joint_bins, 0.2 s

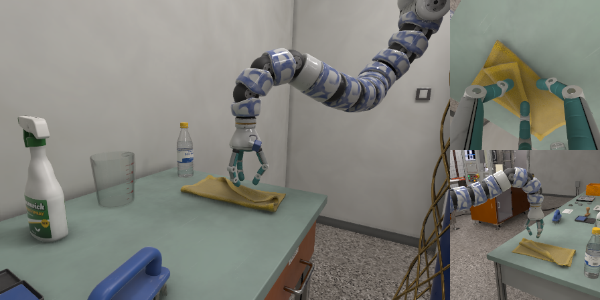R joints 25 14 -31 15 -46 -38 30, 797 -68 928, 0 -1 -100, 88 -47 0, 44, tips 0 -30 146, 26 15 146, -26 15 146. Torso joints 671. Camera 1005 624 1156, -21 -96 -19, -98 21 0

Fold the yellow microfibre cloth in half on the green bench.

128 128 128 128 129 128 130 79 128 128 128 128 128 128 128 128 128 128
